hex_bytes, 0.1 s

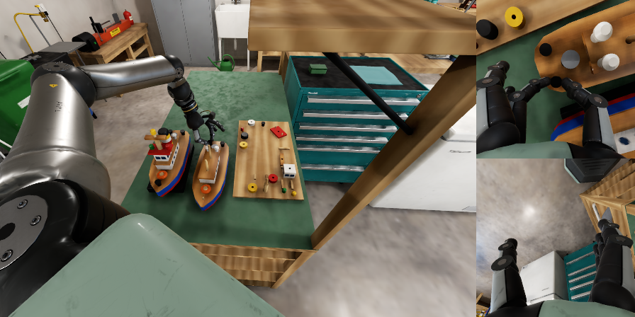R 509 329 -20, 0 100 0, -84 -1 54, 126, tips 0 -75 145, 23 74 147, 0 74 147, -23 74 147. L -124 541 586, 35 93 -12, -46 6 -88, 15, tips 0 18 145, 23 -78 144, 0 -15 147, -23 -78 144. Base. Head 33 48. Camera 1463, 0 75 66, 100 0 0

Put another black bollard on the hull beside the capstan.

800800800800800800000800800800800800800800800800800800800800800800800800800E7480084E821800800800800783831800800800800800800800800
